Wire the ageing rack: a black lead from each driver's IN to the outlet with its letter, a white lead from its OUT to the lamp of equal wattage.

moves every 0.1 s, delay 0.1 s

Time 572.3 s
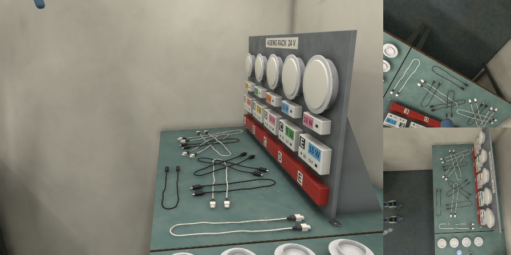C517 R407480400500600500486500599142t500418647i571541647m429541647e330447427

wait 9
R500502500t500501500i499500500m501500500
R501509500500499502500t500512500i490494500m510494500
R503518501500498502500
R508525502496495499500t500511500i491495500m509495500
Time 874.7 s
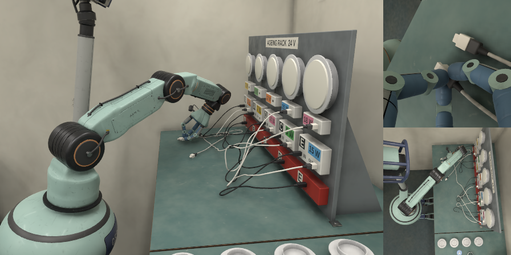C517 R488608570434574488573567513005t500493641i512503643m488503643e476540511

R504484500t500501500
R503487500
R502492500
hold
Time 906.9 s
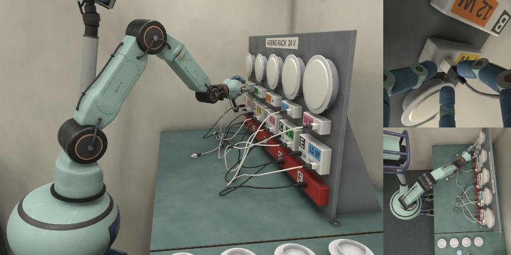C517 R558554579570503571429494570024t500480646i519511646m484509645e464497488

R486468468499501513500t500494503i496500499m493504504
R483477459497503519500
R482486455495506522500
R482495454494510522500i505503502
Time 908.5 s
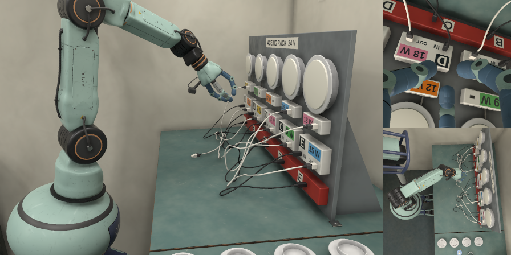C517 R532554514562579505509486599025t500479647i518510646m482510646e428478458

R491514489493507504500
R494514495496503503500
R497509498
R499503500500500501500
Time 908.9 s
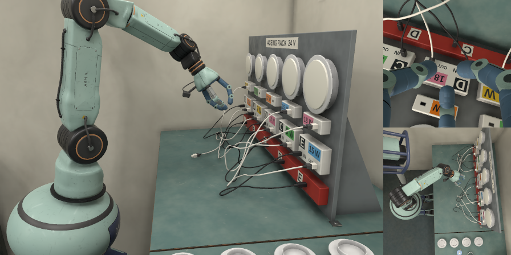C517 R528560508557581490521497598025t500479647i518510646m482510646e430479459

hold
R500500500
hold
R494499500499497499500
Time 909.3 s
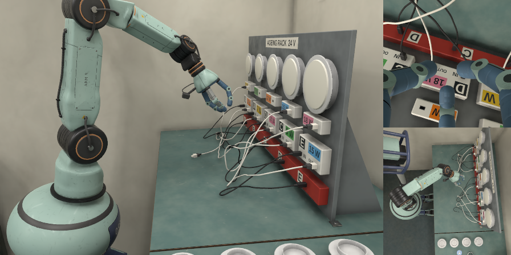C517 R527560508556582490522497598025t500479647i518510646m482510646e430479459

R488497501499493499500
R485496502498489497500
R485496502496485495500
R484496503494480494500
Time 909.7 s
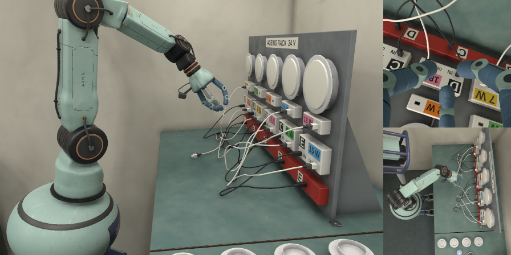C517 R523559508559580494512499599025t500479647i518510646m482510646e426478455

R483496504493477493500
R483496504493476492500
R484497505492475492500
R485499505491475491500
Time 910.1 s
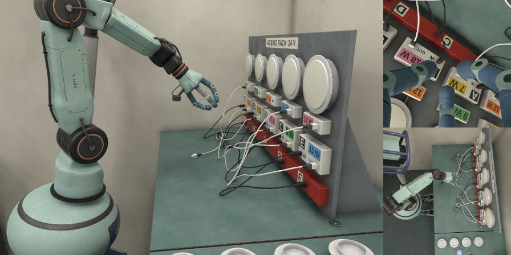C517 R516557510568573508479509597025t500479647i518510646m482510646e417478447

R486500505491476491500
R487500505490476491500
R489501505489476490500
R491503504488477490500
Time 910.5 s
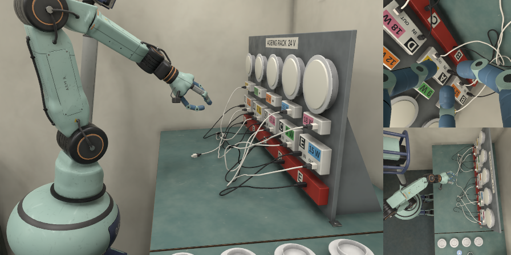C517 R510556512572565525448527581025t500479647i518510646m482510646e409480440

R492505504487477491500
R493506504487477492500
R494507504487478492500
R496509504486478491500
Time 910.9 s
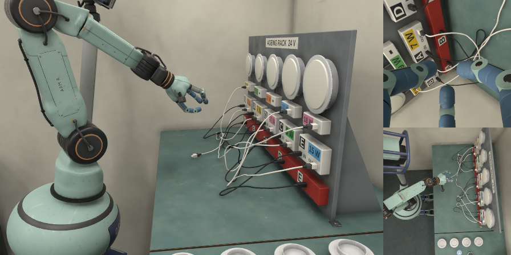C517 R506558514570560539429549551025t500479647i518510646m482510646e403480439

R498510504486478491500
R500511503487479492500
R501512502488481492500
R502514502489481491500
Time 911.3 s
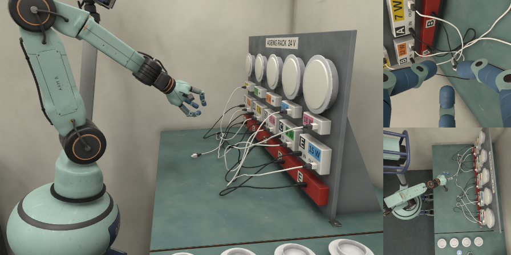C517 R505562516563560549426566514025t500479647i518510646m482510646e403479444

R504516502488479490500
R507518501487477490500
R509520501488476492500
R510523500489475493500
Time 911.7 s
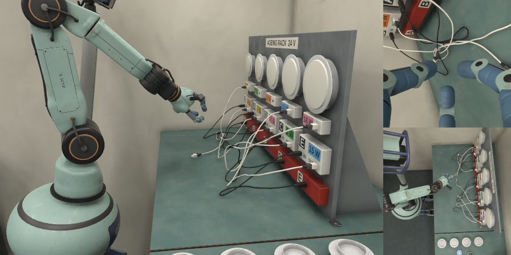C517 R507570517553561558440576475025t500479647i518510646m482510646e412477454

R512526500490474494500
R515528500492474495500
R518530499493474495500
R519531498495474496500
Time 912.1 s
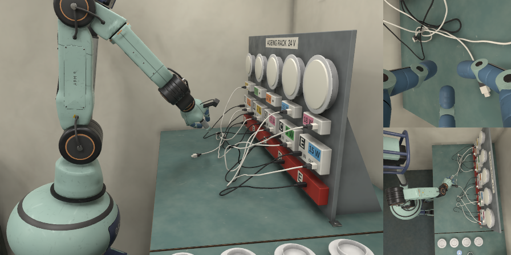C517 R512582518534566567464575445025t500479647i518510646m482510646e434479462

R519531498497475497500
R518529498499478497500
R516527499500482497500
R513523500500487499500
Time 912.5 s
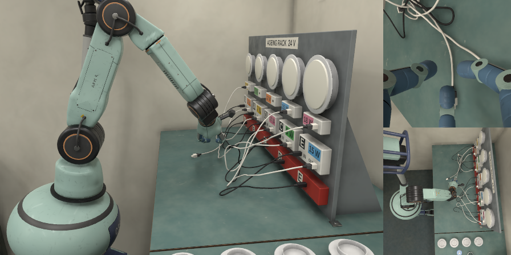C517 R518594518514567573488574434025t500479647i518510646m482510646e453486464

R509519501500494501500
R505512501
R502505501
R500501500500500500500
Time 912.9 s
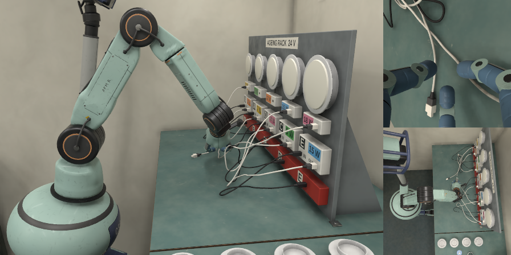C517 R522603518505567574496574433025t500479647i518510646m482510646e465492465

hold
hold
R501503506
R502507513
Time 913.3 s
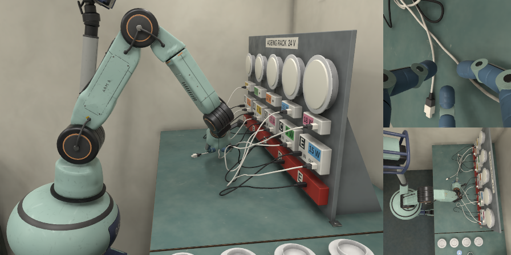C517 R522603519505567574496574433025t500479647i518510646m482510646e465493466

R502509515
R502508515
R502508515
R502508514
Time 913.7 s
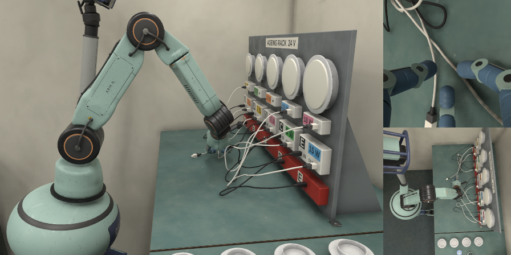C517 R523607526505567574496574433025t500479647i518510646m482510646e469495468

R501507508
R500506503
R500505500
R500504499
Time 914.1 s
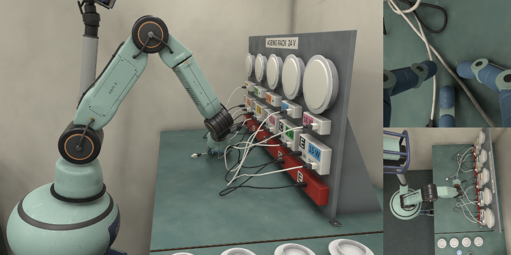C517 R523610528505567574496574433025t500479647i518510646m482510646e470496470

R500502500
R500501500
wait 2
Rt500502499i499500500m501500500
Rt500506498i494497498m506497498
Rt500509496i489494495m511495495
Rt500510496i487493494m513493494
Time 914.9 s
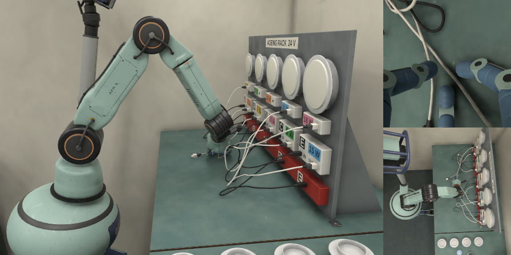C517 R523611528505567574496574433022t500481646i517509646m483509646e471497470

Rt500508497
Rt500496503i506503504m495503504
Rt500496503i504502503m496503503
Rt500494504i507505505m493505505
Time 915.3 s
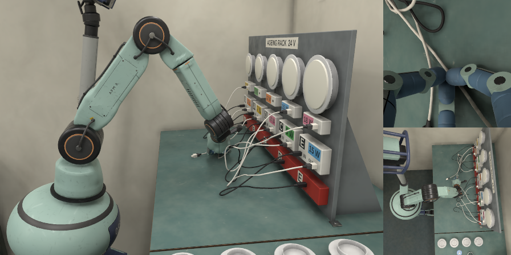C517 R523611528505567574496574433006t500488644i509505643m491505643e471497470

R500501500t500498501i502501501m498501501
Rt500503499i496498499m504498499
R500502500t500505500i497498501m503498501
R500502500t500504501
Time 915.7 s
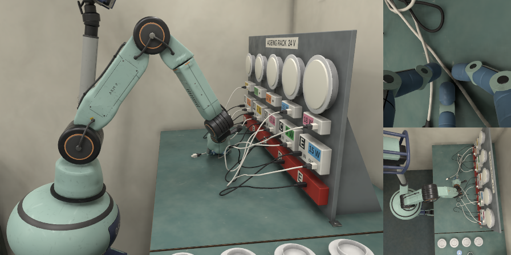C517 R523611528505567574496574433013t500485646i512507646m488507645e471497470

R500502500t500503501i498499501m501499501
R500502500t500504500i496498500m503498500
Rt500505500i496498500m504499500
R500502501t500505500i496499500
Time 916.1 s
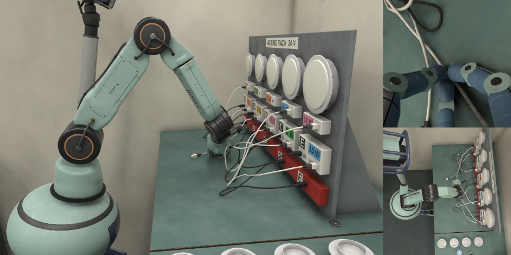C517 R523612528505567574496574433004t500490647i509504646m491504646e472498470

R498502499t500505500i495499500m504499500
R494502496t500506499i495498500m505499500
R490502493t500508499i494498500m506499500
R488502490i492498499m506499499
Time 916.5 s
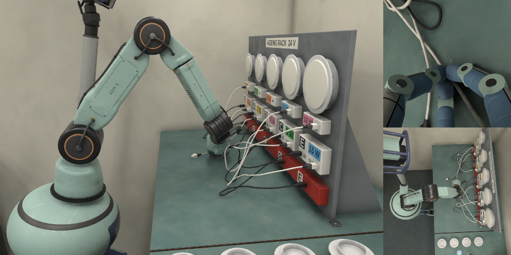C517 R522612527505567574496575434000t500492649i508501648m493502647e471497469

R487502489t500506497i494500497m505500498
R486502489t500512494i488497494m510497495
R485502488t500516492i483494491m515494492
R484502487t500519491i479491488m519492489
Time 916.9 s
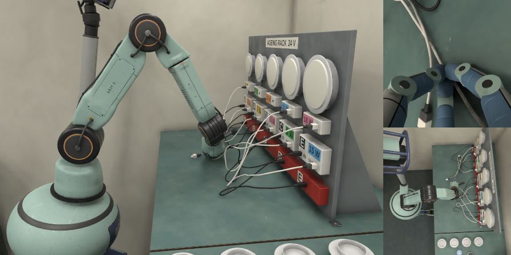C517 R517612522506566575496575434000t500492649i507501648m493501648e469495467

R484502486
R484502486t500518490
R484502485
R484502484
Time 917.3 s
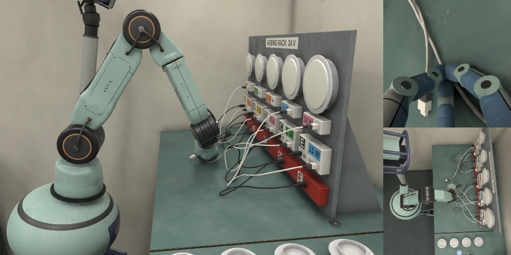C517 R511612516506566575496575434000t500492650i506500649m494501648e466493465

R485502484
R485502484
R486502483
R487502483
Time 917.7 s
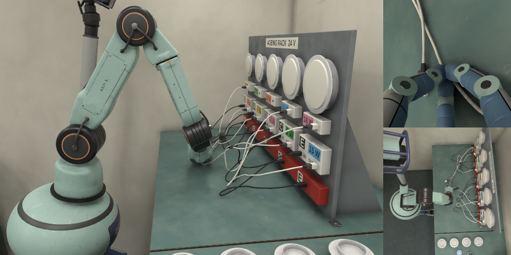C517 R504612509506566575496575434000t500492649i507501649m494501648e463491462

R488502484
R489502484
R490502484
R490502485
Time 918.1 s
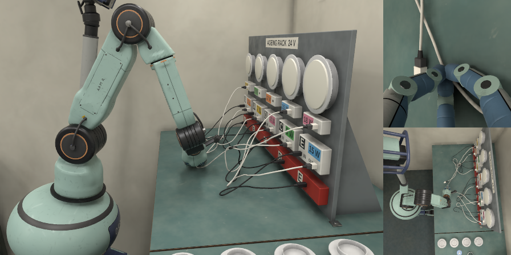C517 R500612501506566575496575434000t500492649i507500649m494501648e461490459

R491502487
R492502488
R494502491
hold
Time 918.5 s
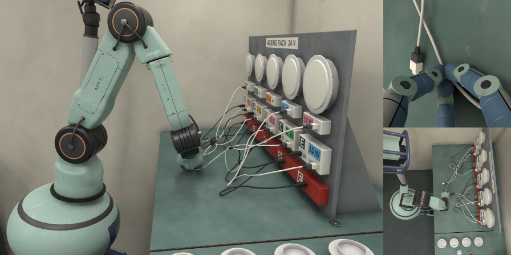C517 R496612496506566575496575434000t500492649i507500649m494501648e460489457

hold
R499502499
hold
R498502497
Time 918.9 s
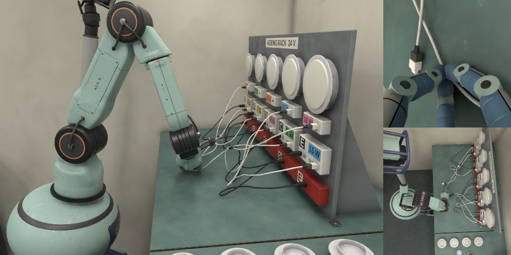C517 R496612496505566575496575434000t500492650i507500649m495501648e460489457

R497502492
R495502487
R494502484
R494502482
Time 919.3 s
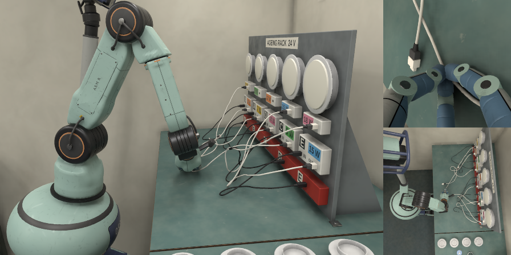C517 R495612493505566575496575434000t500492649i507500649m495501648e460489456

R494502481
R493502480
R493502479
R493502479
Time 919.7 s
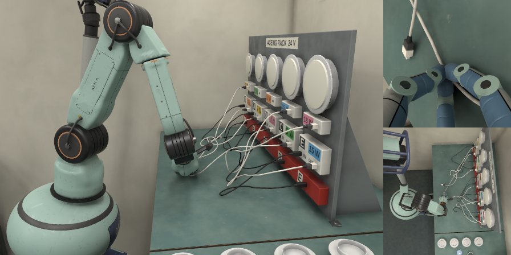C517 R493612485506566575496575434000t500492649i507500649m494501648e459489453

R493502479
R493502479
R493502479
R494502481
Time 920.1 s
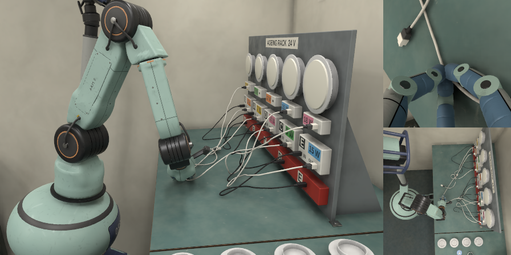C517 R490612476506566575496575434000t500492650i506500649m494501648e459490449

R494502482
R494502483
R495502485
R497502489
